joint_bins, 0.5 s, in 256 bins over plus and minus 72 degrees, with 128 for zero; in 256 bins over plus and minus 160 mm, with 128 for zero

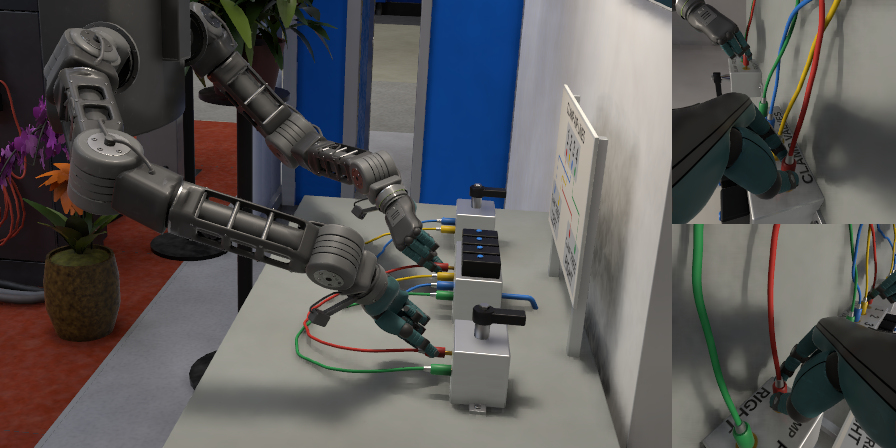R joints 56 58 -70 68 -64 39 37, 682 -414 894, 83 -7 -56, -18 90 -39, 2, tips 15 35 124, 20 59 125, 7 45 62, -10 43 55. L joints 41 10 -55 80 24 -41 -47, 646 -69 895, 75 8 -65, -8 100 3, 4, tips 15 -33 124, 16 -58 125, 7 -45 62, -10 -44 55. Torso joints 380. Base. Camera 816 -1644 1518, -21 92 -33, 97 24 3

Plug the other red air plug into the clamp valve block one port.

128 128 128 127 128 128 128 0 128 130 126 128 126 127 128 128 128 128 128 128 128 128 128 127 128 128 128 0 126 127 128 128 128 128 128 128 128 128 128 128 128 128 128 128
